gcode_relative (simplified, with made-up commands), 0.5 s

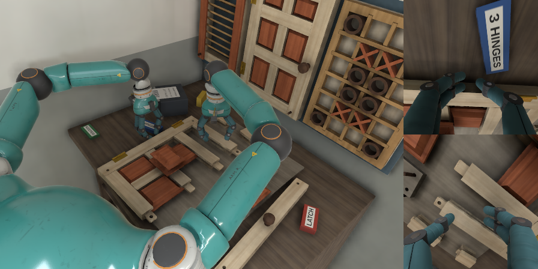R 596 -143 73, -2 -9 -100, -29 95 -8, 52, tips 0 -38 145, 12 31 146, -12 31 146. L 558 81 35, -8 -20 -98, 93 -38 0, 18, tips 0 18 146, 12 -17 147, -12 -17 147. Base. Camera -165 -346 742, 72 24 -65, 36 -93 6

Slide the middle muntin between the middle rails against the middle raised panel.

T1 G91 G1 X76.7 Y-80.2 Z-0.1 A-3.5 B-3.3 C32.8 S42.6
T1 M100 (thumb) 0.0 1.6 -0.4
T1 M100 (index) 0.0 -1.3 0.1
T1 M100 (middle) 0.0 -2.0 0.0
T2 G91 G1 X0.0 Y0.0 Z0.0 A0.0 B0.0 C0.0 S18.2
